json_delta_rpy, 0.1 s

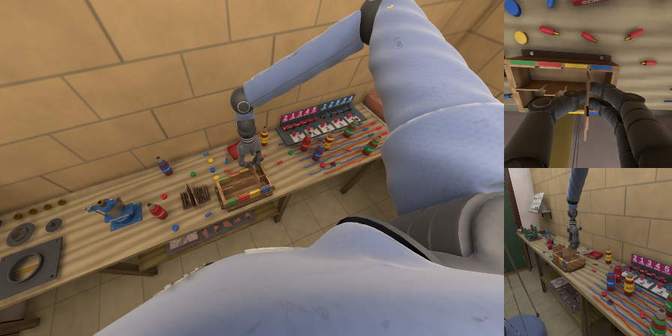R 614 -151 977, -10 -5 -99, 14 -99 4, 0, tips 0 -12 176, 15 9 178, -15 9 178. Base. Head -15 57. Camera 126 -27 1731, 52 -14 -84, -26 -97 0

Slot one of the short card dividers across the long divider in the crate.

{"arm": {"position": {"x": 0.7, "y": 0.0, "z": -1.0}}}
